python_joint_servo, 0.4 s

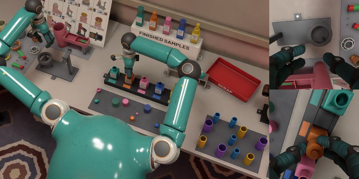R joints 147 36 -92 87 116 -83 56, 482 58 104, -1 0 -100, 92 38 -1, 18, tips 0 -19 145, 12 12 146, -12 20 145. L joints 150 108 -96 93 -75 108 96, 456 483 183, 0 0 -100, 17 99 0, 28, tips 0 23 146, 12 -22 147, -12 -22 146. Torso joints 284. Base. Camera -477 -301 1520, 52 18 -84, 35 -94 2
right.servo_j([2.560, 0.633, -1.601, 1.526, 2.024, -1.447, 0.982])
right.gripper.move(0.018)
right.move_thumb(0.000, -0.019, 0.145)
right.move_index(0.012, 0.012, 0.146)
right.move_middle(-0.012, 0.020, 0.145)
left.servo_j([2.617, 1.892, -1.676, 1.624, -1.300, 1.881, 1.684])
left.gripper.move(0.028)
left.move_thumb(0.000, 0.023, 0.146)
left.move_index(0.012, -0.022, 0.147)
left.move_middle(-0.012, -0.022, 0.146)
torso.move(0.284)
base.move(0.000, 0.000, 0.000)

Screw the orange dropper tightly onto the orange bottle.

right.servo_j([2.641, 0.612, -1.725, 1.500, 2.120, -1.373, 1.834])
right.gripper.move(0.003)
right.move_thumb(0.000, -0.004, 0.139)
right.move_index(0.012, 0.004, 0.143)
right.move_middle(-0.012, 0.008, 0.143)
left.servo_j([2.619, 1.893, -1.674, 1.623, -1.300, 1.884, 1.684])
torso.move(0.283)
